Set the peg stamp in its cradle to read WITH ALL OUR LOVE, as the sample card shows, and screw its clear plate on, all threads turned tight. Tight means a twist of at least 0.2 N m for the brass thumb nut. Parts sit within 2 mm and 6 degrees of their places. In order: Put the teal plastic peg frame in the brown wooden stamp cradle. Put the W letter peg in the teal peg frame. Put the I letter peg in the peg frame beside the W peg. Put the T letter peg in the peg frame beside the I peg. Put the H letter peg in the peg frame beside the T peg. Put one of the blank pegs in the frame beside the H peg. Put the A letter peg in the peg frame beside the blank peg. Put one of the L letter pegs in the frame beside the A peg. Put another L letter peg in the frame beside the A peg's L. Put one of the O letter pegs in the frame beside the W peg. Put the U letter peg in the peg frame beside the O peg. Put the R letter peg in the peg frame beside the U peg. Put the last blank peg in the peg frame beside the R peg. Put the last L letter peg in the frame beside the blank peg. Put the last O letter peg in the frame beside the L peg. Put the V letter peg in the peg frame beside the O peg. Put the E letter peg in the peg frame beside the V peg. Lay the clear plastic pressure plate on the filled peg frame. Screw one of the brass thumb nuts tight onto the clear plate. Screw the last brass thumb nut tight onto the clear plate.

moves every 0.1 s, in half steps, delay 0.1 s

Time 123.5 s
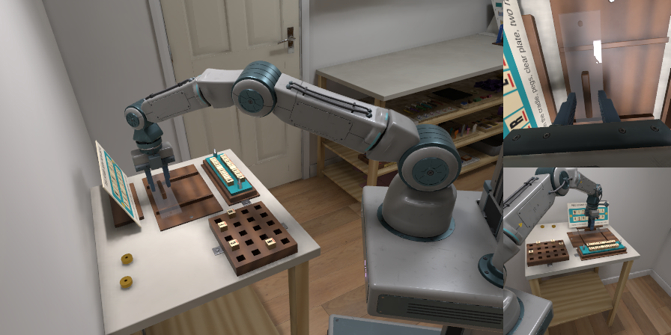C531 R421646472500600500591500541035e499565437

R500514500
hold
hold
R500498500500500500465
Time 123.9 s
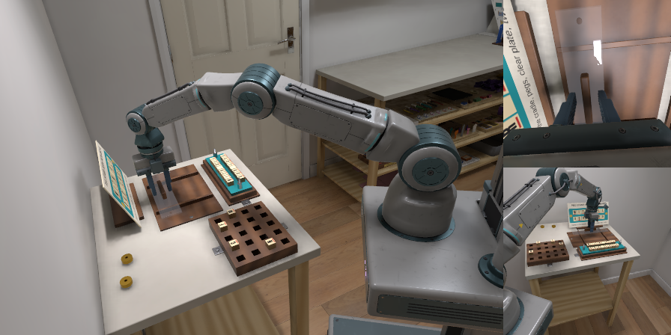C531 R421648472500600500591500541035e498566437

hold
R500500500
hold
R500496500
R500474500
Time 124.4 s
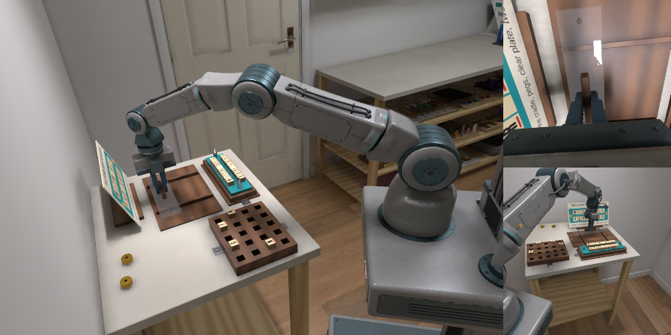C531 R421648472500600500591500541011e498566437

R502446500
R512426504e516460492
R526428511e522450492
R555452525
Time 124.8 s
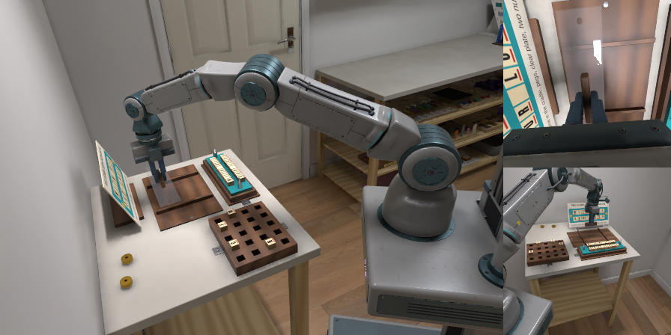C531 R422636472500600500591500541011e500561437

R585482538500500500500
R601496544
R603498544
R601498544
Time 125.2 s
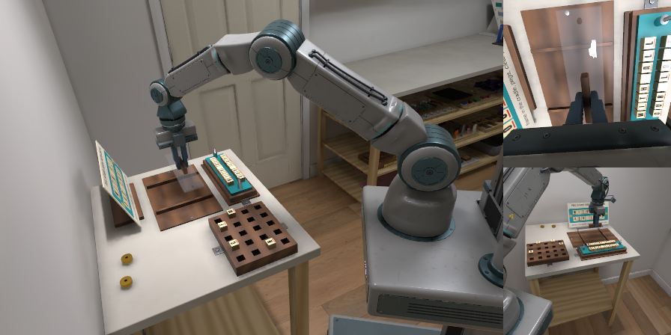C531 R441632480500600500591500541011e510545437

R599498544
R595498542
R587500538e540466507
R561506527
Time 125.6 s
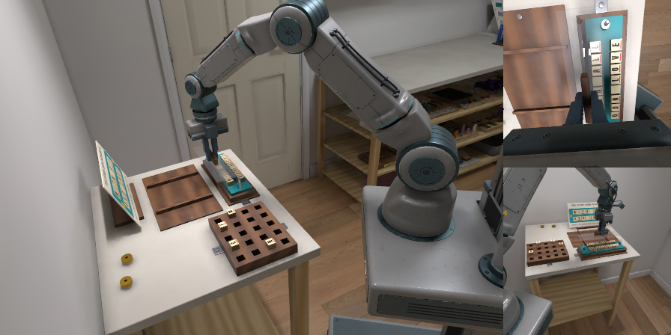C531 R462632489500600500591500541011e522533440

R534512515
R514510508
hold
hold
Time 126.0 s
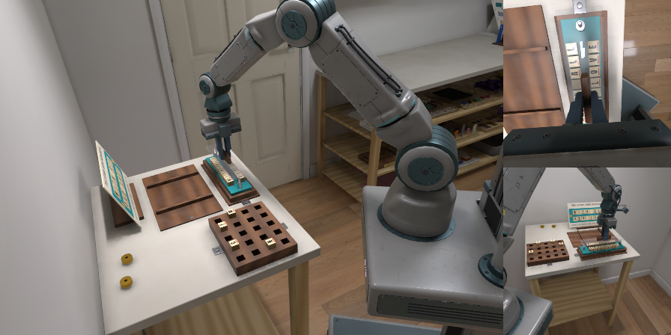C531 R469634492500600500591500541011e525531441

hold
hold
R500502500
R498508498
R498510498
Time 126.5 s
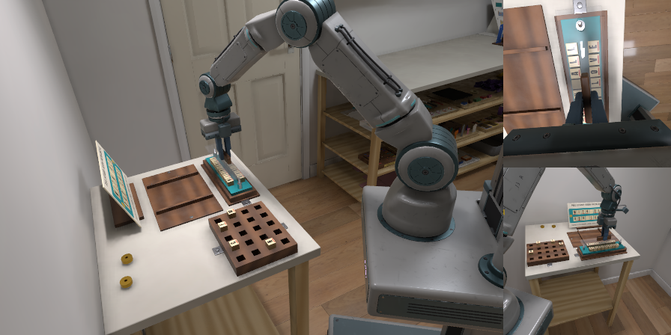C531 R469634492500600500591500541011e525531441

R500510500
R500512500
R500516500
R500518500
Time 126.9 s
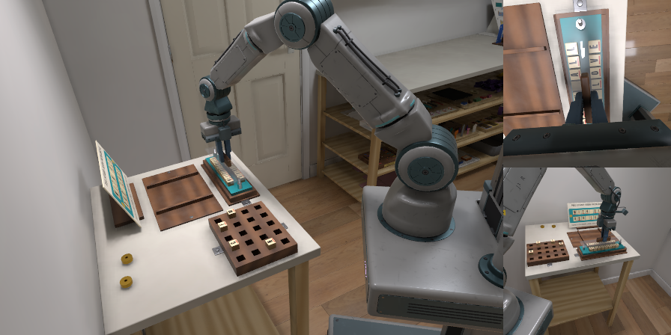C531 R468637492500600500591500541011e524532442

R500518500
hold
R500502500
hold
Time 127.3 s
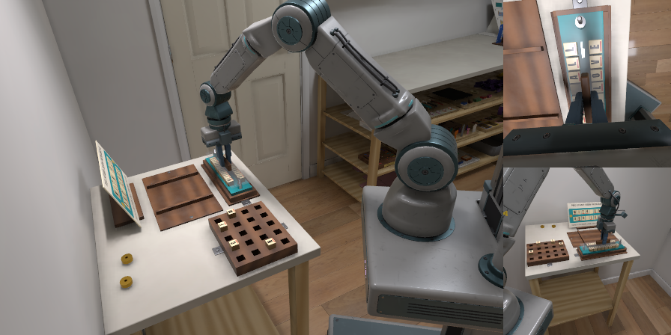C531 R468640492500600500591500541011e523533443

hold
R500502500500500500517
hold
hold
hold
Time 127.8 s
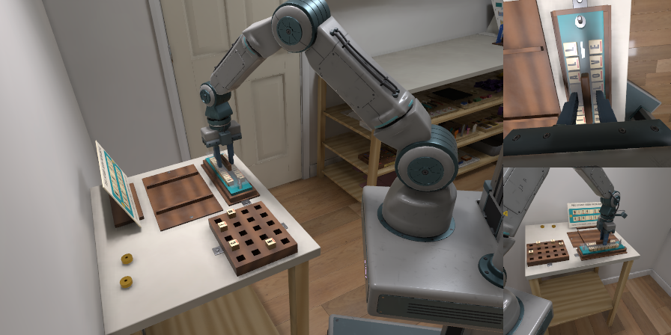C531 R468641492500600500591500541028e523533443

R500486498
R498462494
R487456472502506500500
R471472439500516500500
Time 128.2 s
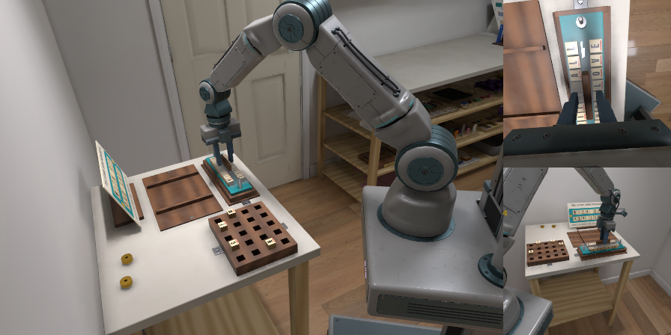C531 R468637491500600500591500541028e524532442

R458490415500528500503
R454498407500538498500e479500438
R456500405500542498500e477504436
R454500405500544500500e481506440
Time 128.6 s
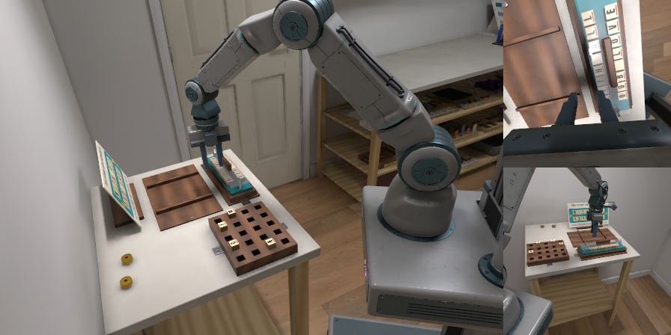C531 R461633478500600501596500527031e522530432

R456500407500544500503e483510444
R456500407500544500500e481512444
R454500407500542500500e481514444
R454500407500542500500
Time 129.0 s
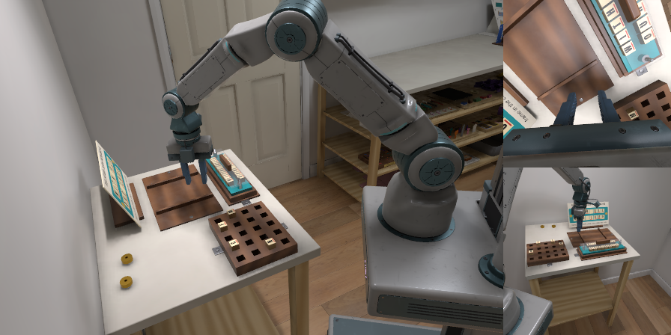C531 R451633457501600501600499494034e518532419

R454500407500544500503
R454500407500544500500
R456500405500544500500
R456500407500544500500
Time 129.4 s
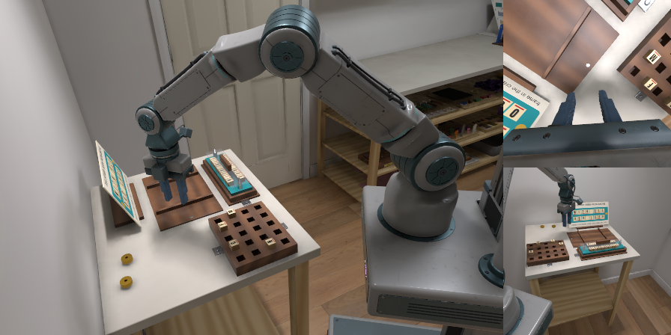C531 R440633435501600501591500458037e514536407

R454500407500544500503e479536446
R454502407498542500500e479540446
R454502407498542500500
R456500407500542500500
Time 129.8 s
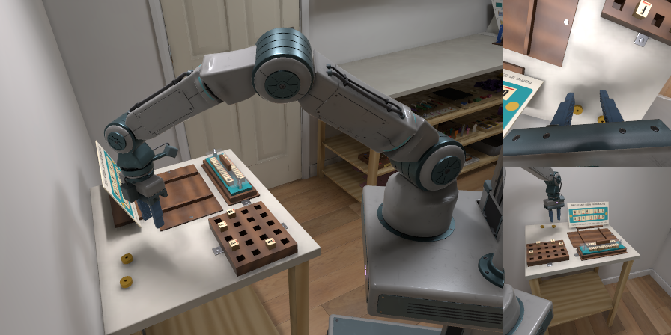C531 R430633414501600500573499431040e509543396

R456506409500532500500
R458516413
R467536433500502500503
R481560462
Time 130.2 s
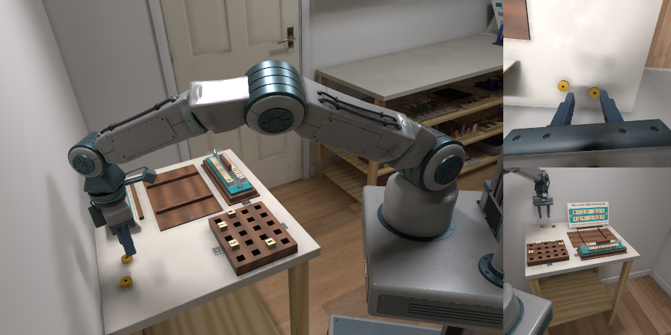C531 R421634397501600500556500417040e504554388

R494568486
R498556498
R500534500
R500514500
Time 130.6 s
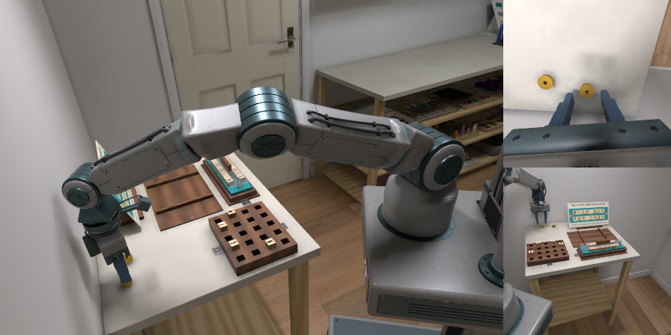C531 R417647389501600500556500417043e501563386

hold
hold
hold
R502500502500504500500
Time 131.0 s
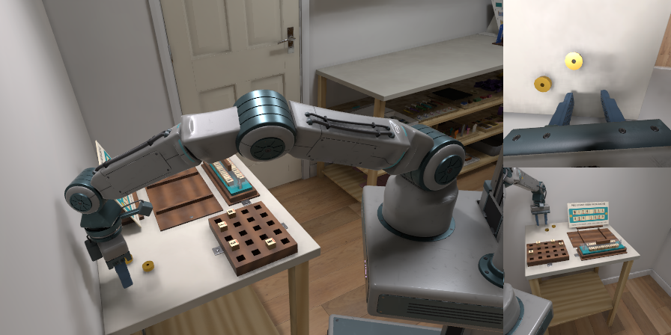C531 R417649389501600500556500417043e500563386

R512500514500516500500
R525498527500528500500e516474492
R535498541500540502500e520466490
R537498543502546502500
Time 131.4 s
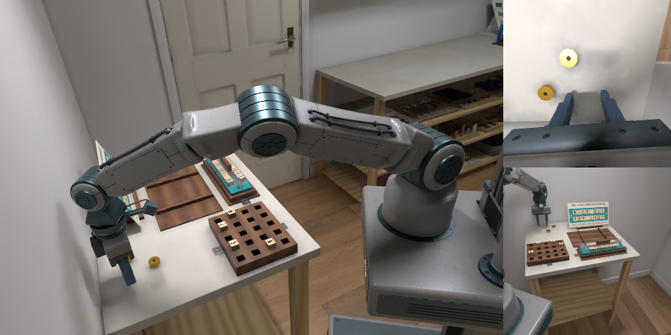C531 R420649392501600500546500411043e502561385

R531498537502538500500
R521498526500526498500
R510500514
R504502506500504500500
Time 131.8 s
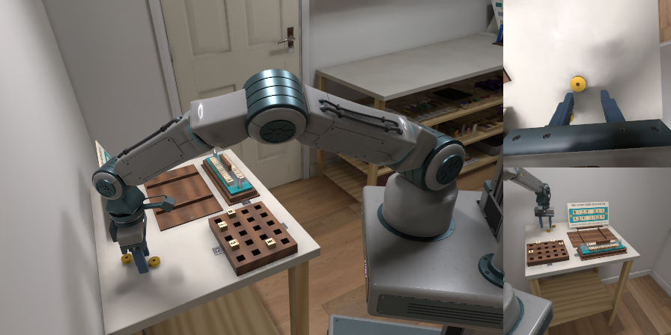C531 R426649400500600500520500402043e505555384

R502500500
hold
hold
hold
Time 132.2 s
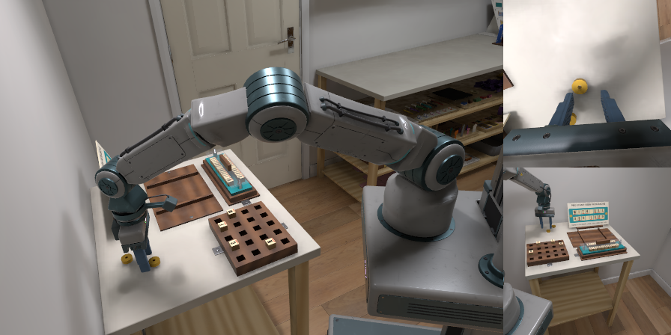C531 R427649400500600500518500402043e506554384

R506500508
R512500516
R514500518
R512500514
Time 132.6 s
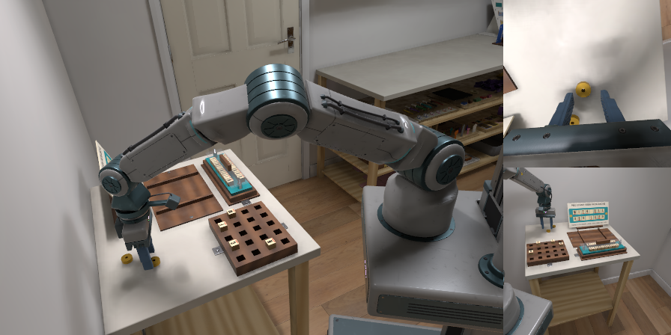C531 R429649402500600500518500402043e506553385

hold
hold
hold
R500508502500500500495
R500516502
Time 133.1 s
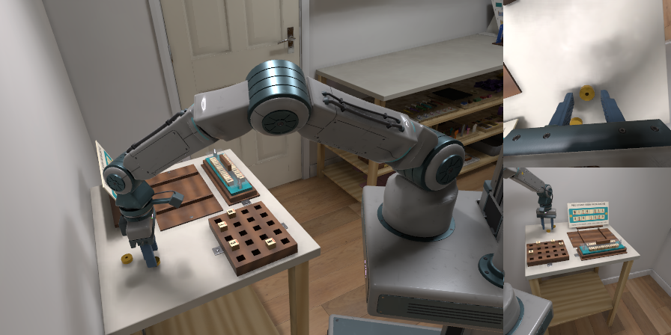C531 R430649404500600500518500402043e507552386

R500522500
R500520500
R502512500
hold
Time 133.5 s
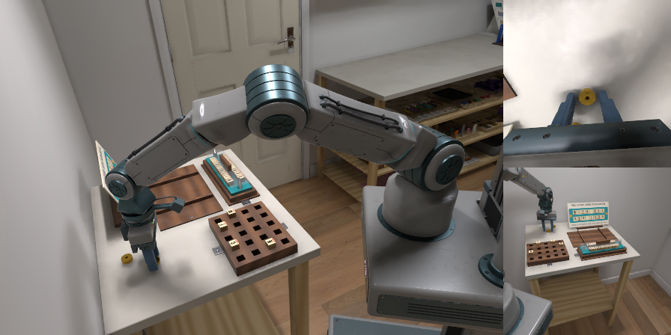C531 R430653404500600500518500402038e506554386

hold
R500498500500500500462
hold
hold
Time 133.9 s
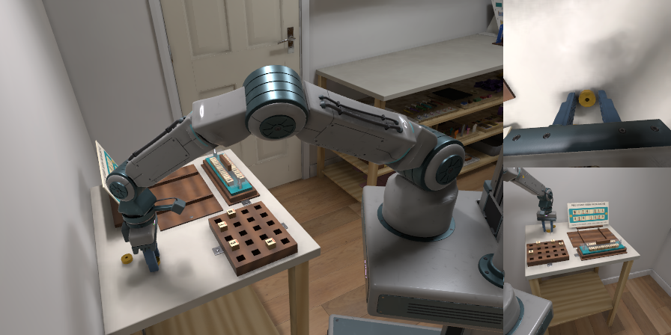C531 R430654404500600500518500402024e506554386

hold
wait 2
R500472500
R500444500
R502422502
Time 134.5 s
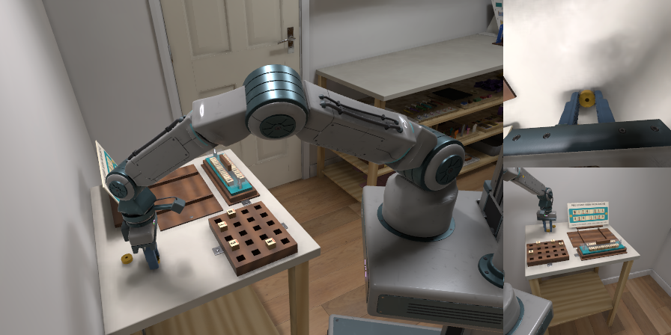C531 R430652404500600500518500402024e506553386

R504418506e524464502
R521430530e528458505
R541450553500494500500
R556474575500470500500
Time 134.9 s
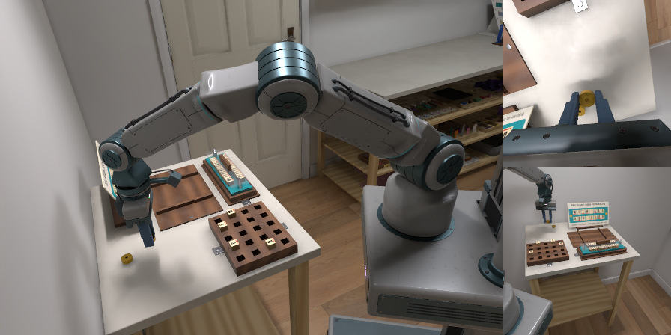C531 R432636406500600500519500402024e511544387

R564492583500440500500
R566500585500416500500
R566500587502402500500
R566498587502398500500e533460563
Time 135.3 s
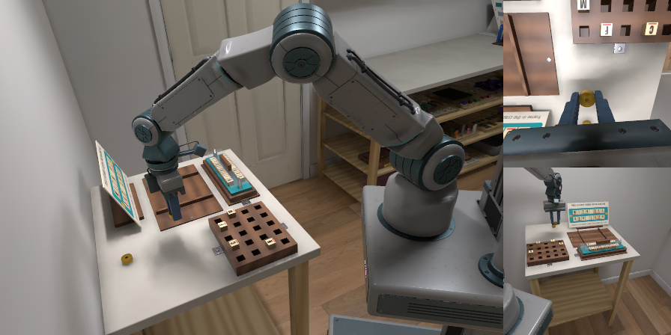C531 R443632421500600500548500412024e519532397

R566498585500398500500e533466563
R566500585500396500500
R566500587500396500500
R566498585500396500500
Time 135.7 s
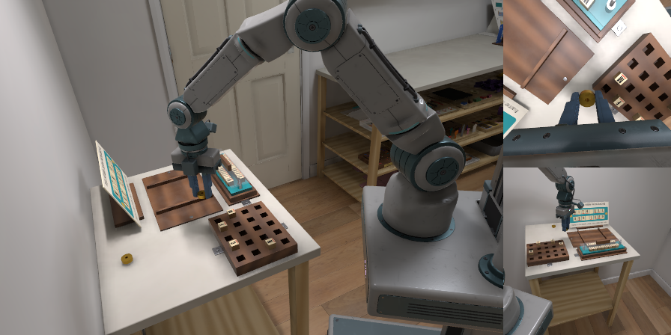C531 R460632442499600500598501479024e526524412

R564498585500398500500
R562500583500404500500
R558502575500416500500
R541512551500450500500
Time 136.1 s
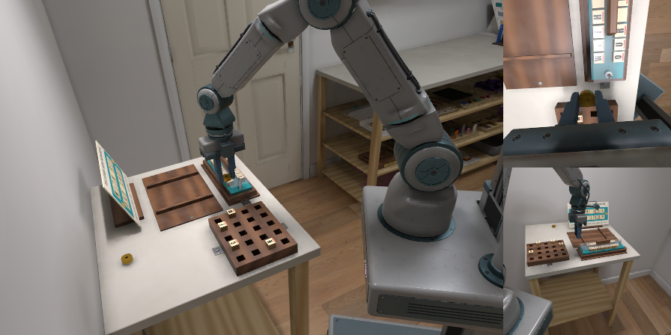C531 R474632460500600500586500552024e535520426

R523522528e507502532
R508518510502498500500
R502506504
hold
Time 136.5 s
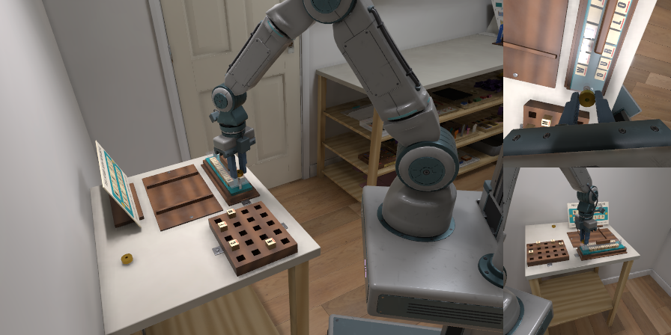C531 R480635467500600500572500569024e537519433

hold
R498506500
R498510500e496506512
R498512500e498506516
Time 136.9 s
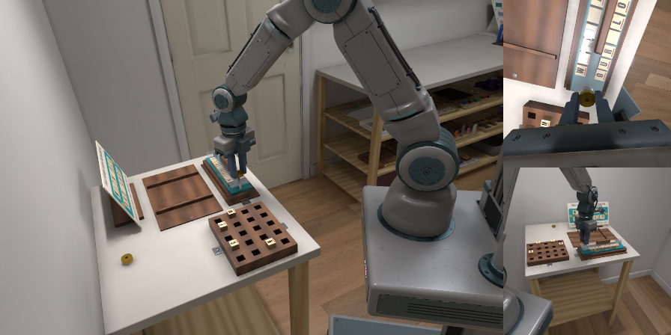C531 R480636467500600501572500569024e537520433

R498508502e500504514
R500508500e498504512
R500508500e498504510
R500510498e498504510
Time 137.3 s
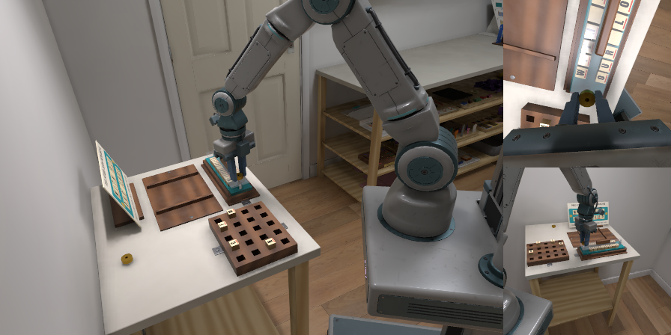C531 R479638468500600501572500569024e537520436

R500508500e500504510
R500504500
hold
hold
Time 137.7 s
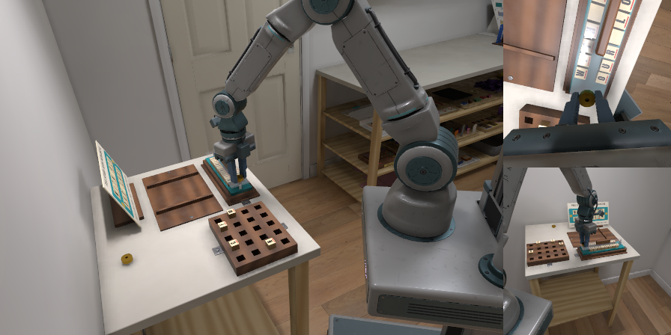C531 R479640467500600501572500569024e537521438

R500504500498546500500
R502504502498592500500
R502504502500610500500
R502504500500612500500
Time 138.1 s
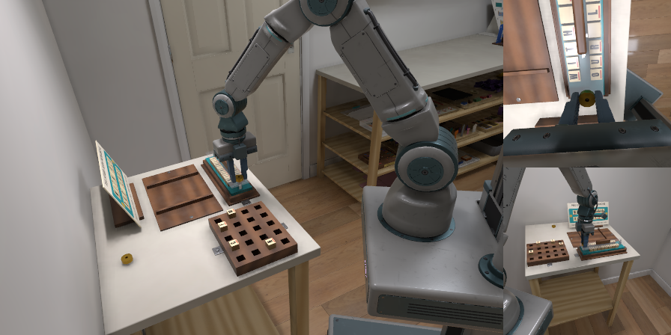C531 R480640467500600500594500533024e536521436

R502504500500612500500
R502504500500612500500e479504466
R502504500500612500500
R502504500500612500500
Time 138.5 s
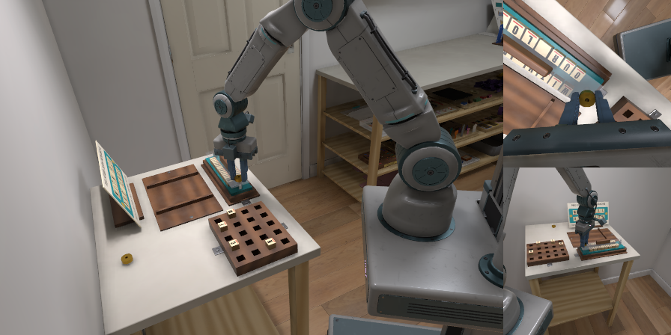C531 R480640467499600500588501453024e533521430

R502504500498612500500
R502504500498612500500
R500504500498612498500e479512464
R500504500498612498500
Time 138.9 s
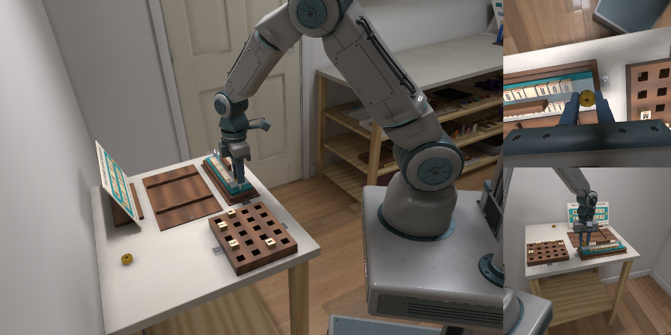C531 R480640467499600500524501403024e530522424

R500504500500612498500
R500502500500606500500
R500502500500566500500
R500502500500524500500
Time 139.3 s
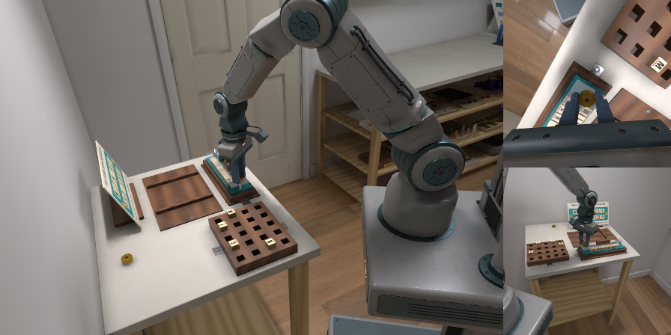C531 R480640467499600500450500413024e526525416

hold
hold
R500504500498546500500e486510482
R500504500498592500500
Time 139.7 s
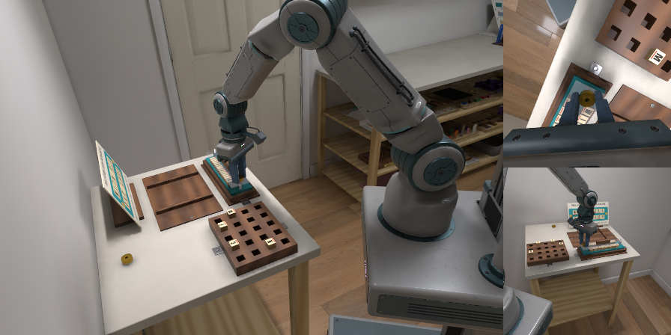C531 R480640467499600500443500418024e525525416

R500504500500610500500
R500504500500612500500
R500504500500612500500
R500504500500610500500e473530461
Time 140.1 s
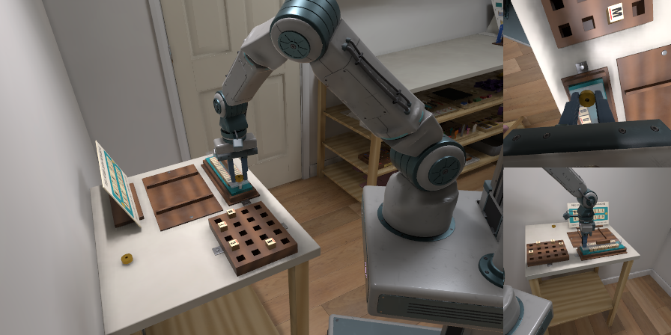C531 R480640467499600500401500485024e521529408

R500504500498610500500
R498504500498612500500
R500504502500612500500e473536465
R500504502500612500500
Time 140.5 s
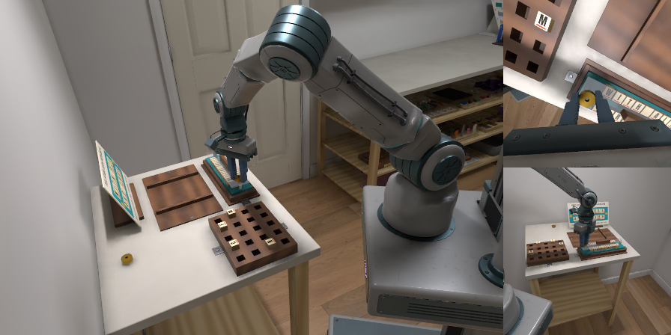C531 R480640467499600500422500563024e516535401

R500504502500610500500
R500504502500610500500e475542467
R500504502500612500500
R500504500498612500500
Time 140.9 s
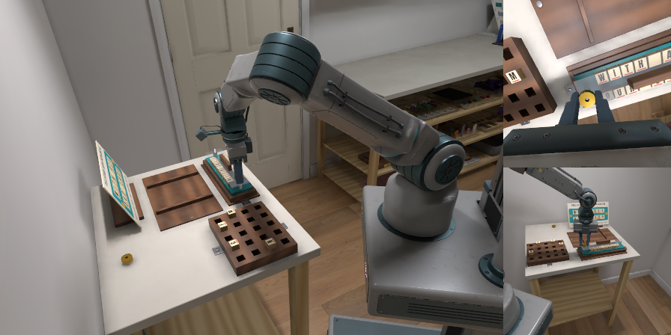C531 R480640467500600501493499600024e511543394

R500504500498612502500e478542476
R500504500498610500500
R500506500500610500500
R500504500500604500500e484540482
